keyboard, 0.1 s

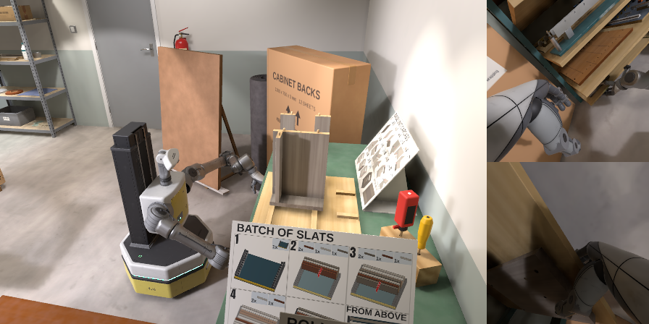R 264 1520 1591, 98 0 21, 0 100 0, 69, tips 12 9 134, 25 94 135, 6 94 135, -11 94 131. L 74 1178 1866, 0 100 0, -89 0 46, 67, tips 12 -9 134, 25 -93 135, 7 -93 136, -12 -93 132. Base. Camera 1509, -1 45 89, 100 3 0

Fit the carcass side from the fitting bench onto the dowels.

R> d1 f6
